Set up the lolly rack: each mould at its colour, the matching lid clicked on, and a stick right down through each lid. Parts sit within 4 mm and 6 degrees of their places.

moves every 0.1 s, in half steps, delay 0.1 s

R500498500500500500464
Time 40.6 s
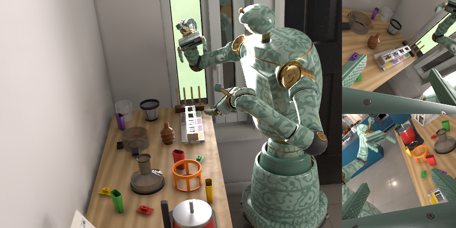C527 R513658706506538408406534508110e518699792 L529678622456539581571460558110e611699565

R485488494502504501500 L502500501
R458472486505510504500
R430470486509514506500
R409482490510516506500
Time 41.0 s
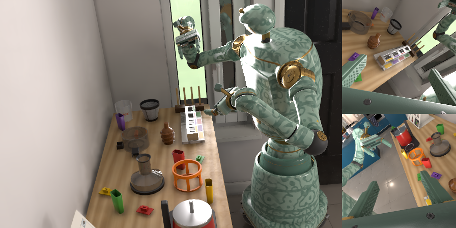C527 R507654704501540408406532513074e515695791 L530678622456539581571460558110e611700565

R396494498510516506500
R393500505511518504500
R393504514513518505500
R394508518512518507500e490472492
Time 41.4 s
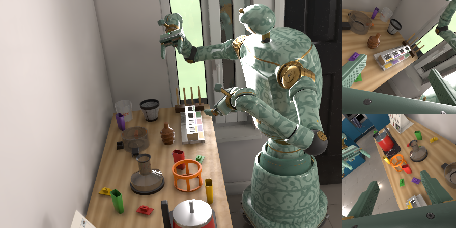C527 R481653704488549414408526528074e511683789 L530678622456539581571460558110e611700565

R395512526510520506500e491478490
R398518531511520504500
R400524536512518503500
R405530540514518503500
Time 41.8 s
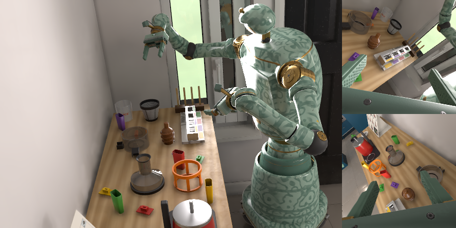C527 R459657710475556421412521542074e509678787 L530678622456539581571460558110e611699565

R410540544514518503500
R415548546512518503500
R422560547512518503500
R431570544514518503500
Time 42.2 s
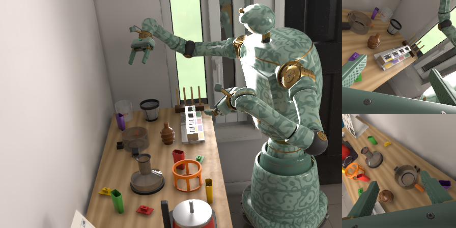C527 R442666718466561429417516553074e509676787 L530678622456539581571460558110e611699565

R442580539514518503500
R451588532513518501500
R457594526513518499500
R463598518513518499500e502540490
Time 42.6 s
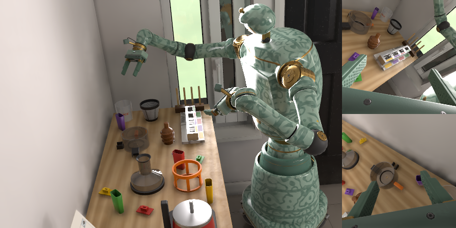C527 R429684726457568440424510565074e510680787 L530678622456539581571460558110e611699565

R467598508513518501500
R470598501513516501500
R471598497512516498500
R471596493512518498500
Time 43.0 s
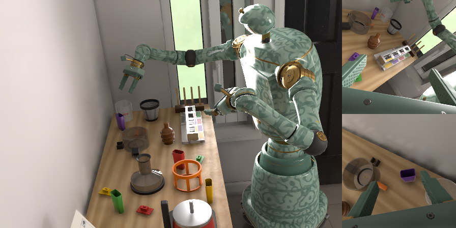C527 R422706728451573453433504574074e510689784 L530678622456539581571460558110e611700565

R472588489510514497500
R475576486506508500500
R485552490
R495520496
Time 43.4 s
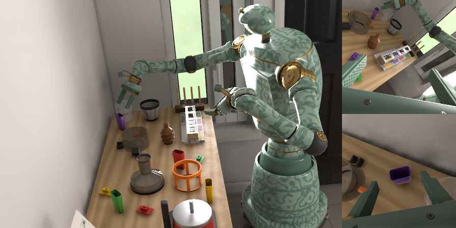C527 R416725725449576461440500580074e509695777 L529678622456539581571460558110e611700565

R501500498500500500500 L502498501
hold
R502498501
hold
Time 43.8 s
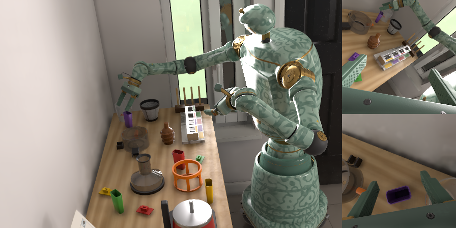C527 R415726725448576461440500580074e509695776 L530678622456539581571460558110e611700565

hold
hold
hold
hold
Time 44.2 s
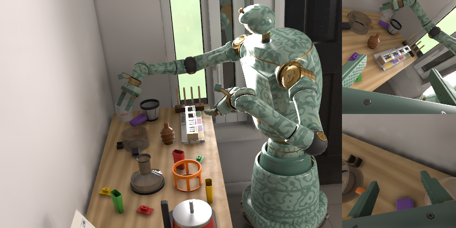C527 R415726725448576461440500580074e509696776 L530678622456539581571460558110e611700565

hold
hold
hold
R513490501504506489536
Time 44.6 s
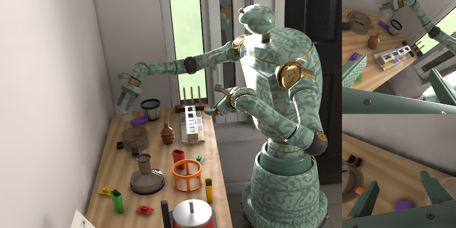C527 R415726725448576461440500580074e509696776 L530678622456539581571460558110e611700565

R529484503510512476500
R540482501512512470500
R547486501515512467500
R551492503518512466500
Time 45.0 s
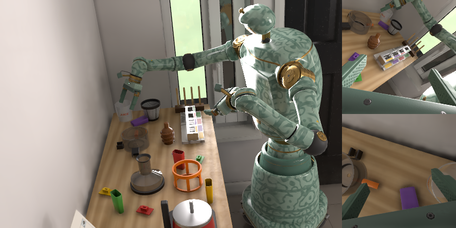C527 R423723725463589472447504585110e506688774 L530678622456539581571460558110e611700565

R551496503519512467500
R548502504519512469500
R542504503518514471500e488458476
R531504504515520472500e488458470
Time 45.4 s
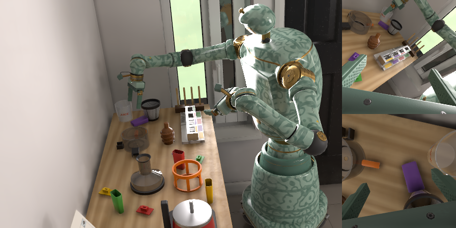C527 R433723725483598488457504590110e503680770 L530678622456539581571460558110e611699565

R522502504513528477500
R514504503509532482500
R507502503507536488500e492480471
R504500501503550493500
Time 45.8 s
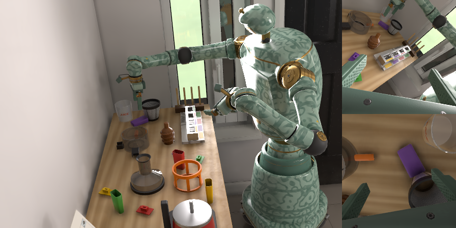C527 R436724726495600497476502597110e502677765 L529678622456539581571460558110e611700565

R502498501499568497500
R500500500498584499500
R500498500496598499500e501500498
R502498501496604499500e499494502
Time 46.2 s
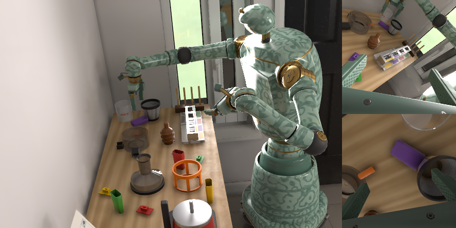C527 R437724726498600498541503591110e501675762 L529678622456539581571460558110e611700565

R502498501497604501500
R500498500497606501500e501500503
R502500501496606499500
R502498501496604499500
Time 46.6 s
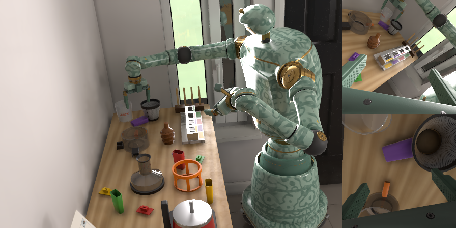C527 R437724726497600498591503542110e501675763 L530678622456539581571460558110e611700565

R501500498496604499500e503498499
R501500498496604500500
R502498501497602501500e500498504
R501498503498592499500
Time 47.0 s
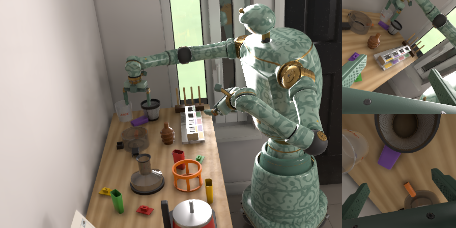C527 R437724726497600498594502465110e501675762 L530678622456539581571460558110e611699565

R500500500496578499500
R501514498496560499500
R502530501498542499500
R501542503500528500500
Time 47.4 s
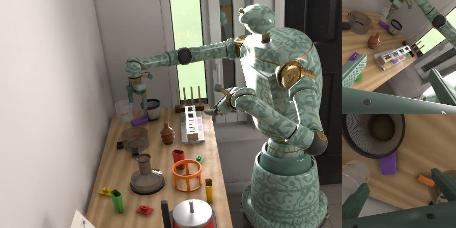C527 R437726726497600498562500422110e501676762 L530678622456539581571460558110e611699565

R501548503500520500500
R502540501
R500530500
R500516500499500502500
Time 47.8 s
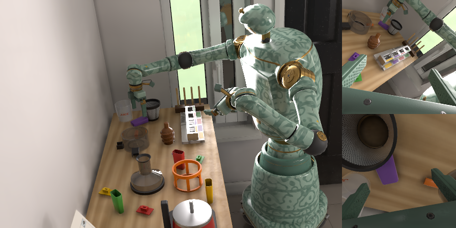C527 R437737726497600498552500414110e502683761 L530678622456539581571460558110e611699565

hold
hold
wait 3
R502498501
R502496501
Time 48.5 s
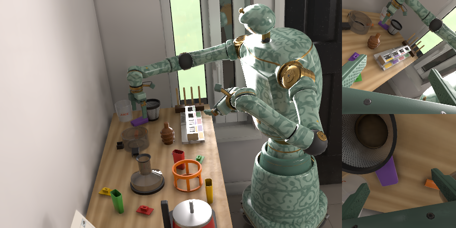C527 R437737726497600498552500414110e502683762 L530678622456539581571460558110e611699565

hold
hold
hold
R499530504500498500500
R495560507501496498500
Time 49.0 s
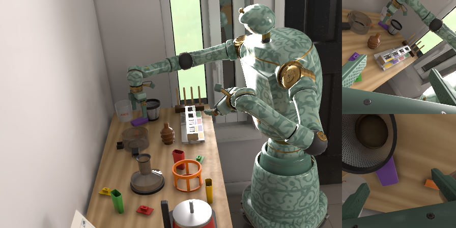C527 R437737726497600498552500414110e502683762 L530678622456539581571460558110e611699565

R496562505
R499546502
R502534501
R500526500
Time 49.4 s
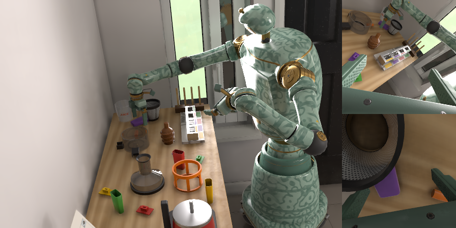C527 R436750727498600498553499415110e503689757 L530678622456539581571460558110e611699565

hold
R500504500
hold
R502498501499500502460
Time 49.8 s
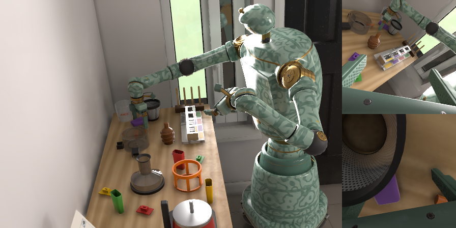C527 R436753727498600498553500415110e503690756 L530678622456539581571460558110e611699565

R502498501499500502460
R502498501500500500460
R500498500500500500466
R500498500
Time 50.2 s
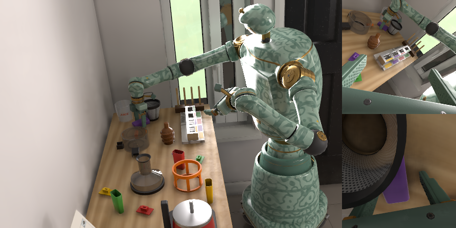C527 R436753727497600498553500415069e503690757 L530678622456539581571460558110e611699565

hold
hold
hold
R510486476
R522472450502496501500
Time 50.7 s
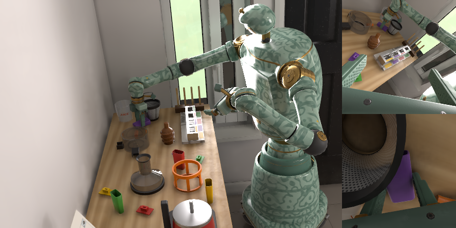C527 R436753726497600498553500415047e503690757 L530678622456539581571460558110e611700565

R535466445502484501500
R544468448501470498500
R554476457499464497500
R564486463499464497500
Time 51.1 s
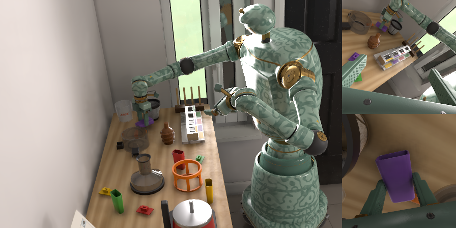C527 R442746716497600499563501422047e503689759 L530678622456539581571460558110e611699565

R572494470499464497500
R575498474501462498500
R574502475501462498500
R572506477499462497500
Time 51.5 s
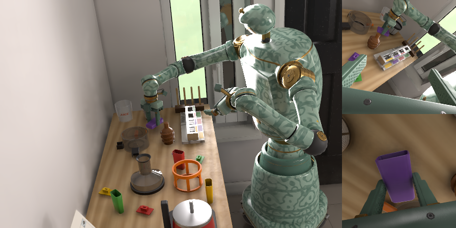C527 R457744709497600498582501443047e504690766 L530678622456539581571460558110e611700565

R557516481499464497500
R540526486501466498500
R525528491500478500500
R515524495
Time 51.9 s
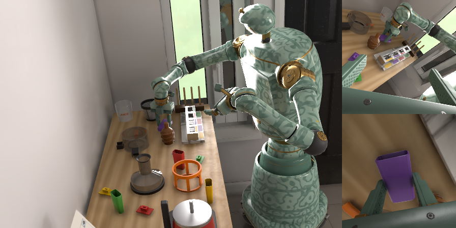C527 R469748704499600497594500467047e506692769 L530678622456539581571460558110e611700565

R507514498
hold
hold
hold
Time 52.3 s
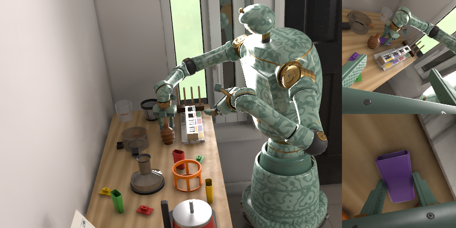C527 R471751703498600497595501470047e506695769 L530678622456539581571460558110e611699565

R501500503
R499504502
R500506500
R502506501
R502506501
